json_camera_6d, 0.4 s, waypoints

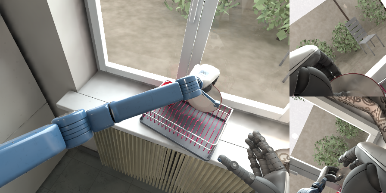R 294 157 557, -52 -72 46, 84 -31 46, 136, tips 21 -15 175, 30 148 177, 6 149 178, -18 150 173, -40 147 146. L 313 -45 904, 27 33 90, -55 82 -13, 28, tips 21 -41 176, 30 -91 178, 5 -89 177, -18 -89 173, -39 -90 155. Camera 1668, 3 -70 -71
{"right": {"position": [0.294, 0.157, 0.557], "rotation": [0.186, -0.622, -0.761, 0.835, -0.308, 0.456], "gripper": 0.136, "thumb": [0.021, -0.015, 0.175], "index": [0.030, 0.148, 0.177], "middle": [0.006, 0.149, 0.178], "ring": [-0.018, 0.150, 0.173], "little": [-0.040, 0.147, 0.146]}, "left": {"position": [0.313, -0.045, 0.904], "rotation": [0.786, 0.463, -0.410, -0.554, 0.822, -0.134], "gripper": 0.028, "thumb": [0.021, -0.041, 0.176], "index": [0.030, -0.091, 0.178], "middle": [0.005, -0.089, 0.177], "ring": [-0.018, -0.089, 0.173], "little": [-0.039, -0.090, 0.155]}}

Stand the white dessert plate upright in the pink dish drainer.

{"right": {"position": [0.294, 0.157, 0.557], "rotation": [0.185, -0.622, -0.761, 0.835, -0.309, 0.455], "gripper": 0.136, "thumb": [0.021, -0.015, 0.175], "index": [0.030, 0.148, 0.177], "middle": [0.006, 0.149, 0.178], "ring": [-0.018, 0.150, 0.173], "little": [-0.040, 0.147, 0.146]}, "left": {"position": [0.313, -0.044, 0.904], "rotation": [0.786, 0.463, -0.410, -0.553, 0.823, -0.131], "gripper": 0.031, "thumb": [0.022, -0.039, 0.177], "index": [0.030, -0.090, 0.178], "middle": [0.005, -0.090, 0.177], "ring": [-0.018, -0.089, 0.173], "little": [-0.039, -0.090, 0.155]}}
